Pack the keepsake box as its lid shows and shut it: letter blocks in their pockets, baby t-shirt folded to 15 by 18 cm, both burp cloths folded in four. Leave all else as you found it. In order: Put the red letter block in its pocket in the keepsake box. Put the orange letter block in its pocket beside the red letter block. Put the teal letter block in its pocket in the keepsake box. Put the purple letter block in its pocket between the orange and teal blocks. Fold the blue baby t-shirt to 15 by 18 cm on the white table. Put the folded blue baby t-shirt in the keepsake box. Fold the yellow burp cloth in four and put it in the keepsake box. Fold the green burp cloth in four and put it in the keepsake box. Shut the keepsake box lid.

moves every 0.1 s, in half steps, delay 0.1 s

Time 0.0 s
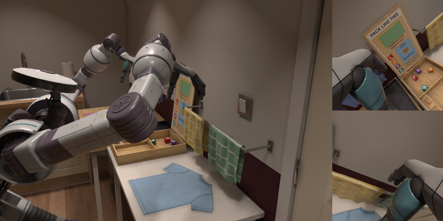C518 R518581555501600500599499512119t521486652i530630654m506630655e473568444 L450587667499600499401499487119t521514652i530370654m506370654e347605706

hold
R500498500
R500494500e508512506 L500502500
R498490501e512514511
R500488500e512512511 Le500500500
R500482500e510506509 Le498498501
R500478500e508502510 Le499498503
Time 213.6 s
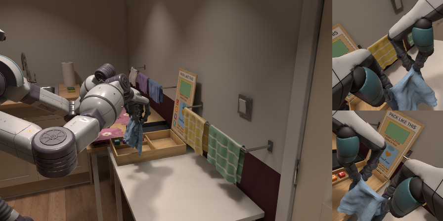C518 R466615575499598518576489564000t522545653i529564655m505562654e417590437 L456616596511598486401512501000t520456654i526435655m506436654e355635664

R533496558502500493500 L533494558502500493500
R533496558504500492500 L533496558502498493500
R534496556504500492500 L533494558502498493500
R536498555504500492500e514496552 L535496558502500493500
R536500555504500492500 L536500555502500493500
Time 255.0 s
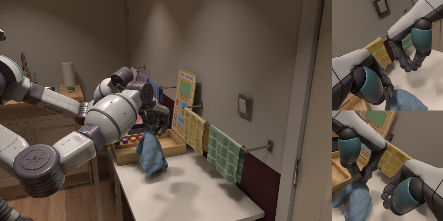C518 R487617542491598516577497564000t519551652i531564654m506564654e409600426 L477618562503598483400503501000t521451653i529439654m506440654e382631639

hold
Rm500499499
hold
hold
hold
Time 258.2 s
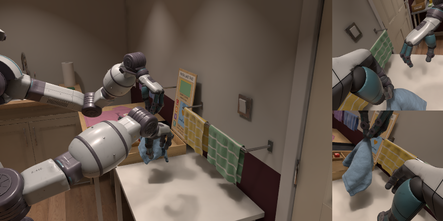C518 R488628515495595530561479577060t521518653i530599654m506598654e392607406 L480602560493599489413500550000t521451653i529439654m506440654e392616637

R498514482508492497500 L506484498502522499500
R498514482509492497500 L505486496502524499500
R497514480509490497500 L505486496502524499500
R495516480508490497500 L505486496502522499500
R496514482508492497500 L508484497502522499500
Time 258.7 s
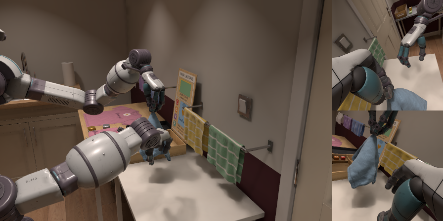C518 R488631511496593536554472579060t521518653i530599654m506598654e388612405 L482598559493599491425500566000t521451653i529439654m506440654e395611636

R497516484508492497500 L506486498500524500500
R498516482508490497500e490510497 L506484498499524498500
R498516482508490497500 L505486496501522497500
R498514482509492497500 L505486496502522499500
R497514484509492497500 L505486496502522499500
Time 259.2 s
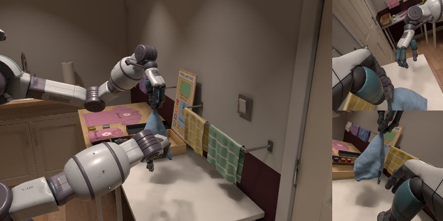C518 R487635506495590542545464582060t521518653i530599654m506598654e385615404 L483594559492600494442501581000t521451653i529439654m506440654e398606633

R497512486508492497500 L506486498502520499500
R498512488504492499500 L504490499502516499500
R499510492504494499500 L504492499500512500500
R498504494 L502494499500508500500
hold
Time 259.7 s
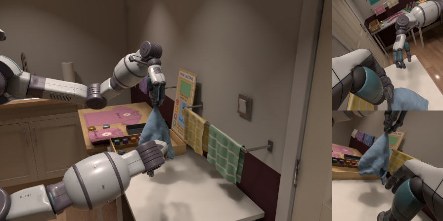C518 R486638502494588548539458582060t521518653i530599654m506598654e383619404 L484591558492600496456500590000t521451653i529439654m506440654e402601630

hold
R500500500
hold
hold
hold
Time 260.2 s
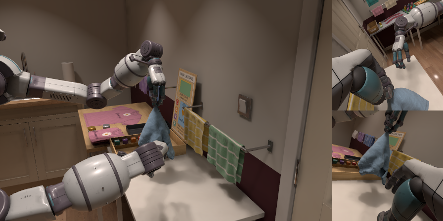C518 R486638502494587548539458582060t521518653i530599654m506598654e383619404 L484591558492600496458500591000t521451653i529439654m506440654e402601629

hold
R500500500
hold
hold
hold
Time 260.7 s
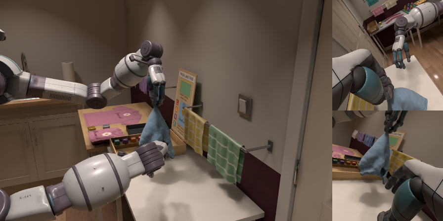C518 R486638502494588548539458582060t521518653i530599654m506598654e383619404 L484591558492600496458500591000t521451653i529439654m506440654e402601629

hold
hold
hold
R500500500501500502500t501501500
R503502503501506504500t501504500i499496500m500496500
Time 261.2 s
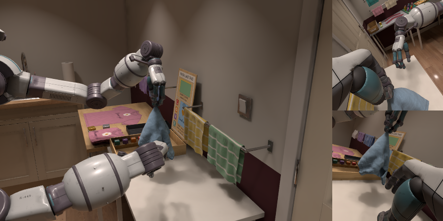C518 R486638502494587548539458582060t521518653i530599654m506598654e383619404 L484591558492600496458500591000t521451653i529439654m506440654e402601629

R506502506501512508500t500505500i499495500m500495500
R510504509503520514500i500495500
R512504511504524518500t500506499i500497500m500499500
R512506511504526518500t500500499i500499500
R513504512504528518500t500499500
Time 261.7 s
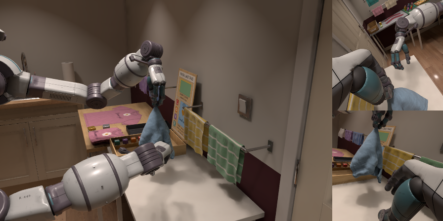C518 R488639504491586551555462574048t521524653i530593654m506593654e382619404 L484591558492600496458500591000t521451653i529439654m506440654e402601629

R513504512504528518500e496486489
R511504513504528518500
R511502513504528518500
R512506515504528518500
R514504516502528518500
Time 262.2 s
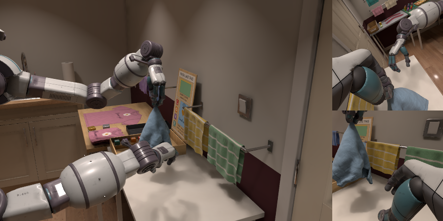C518 R491640508490582556578471556051t521522653i530593654m506594654e382616402 L484591558492600497458500591000t521451653i529439654m506440654e402601629

R513504519503526516500
R510504518505528515500
R508506518508530512500
R508504518510530509500
R507506521511530509500
